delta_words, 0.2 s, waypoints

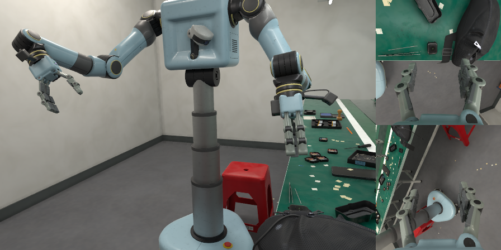R -363 66 756, 55 78 -31, -83 52 -18, 76. L 253 211 600, -2 93 -37, -31 -36 -88, 80. Camera 354, -1 20 98, 100 5 0

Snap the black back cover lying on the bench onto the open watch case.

done
